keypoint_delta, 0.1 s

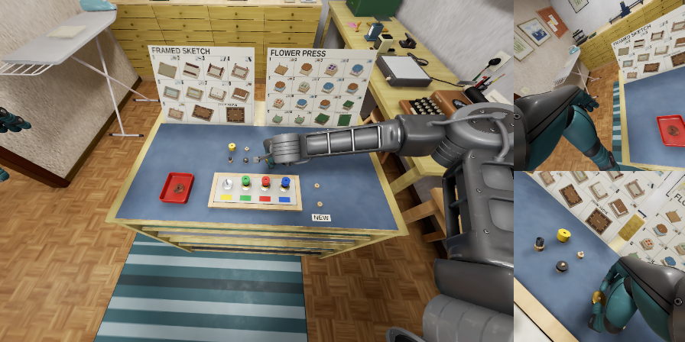R 47 547 393, 0 100 0, -16 0 99, 13, tips 17 27 107, 17 65 108, 6 44 69, -10 40 60. L -412 219 185, 0 100 0, 41 0 -91, 96, tips 15 12 123, 21 -106 124, 4 -106 125, -13 -107 122. Base. Head -24 58. Camera 1431, 0 85 53, 100 0 0

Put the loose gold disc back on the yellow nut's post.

R498484499498500513502500487t500503498i500495498m500500498r500500498 L500500500 B500500500
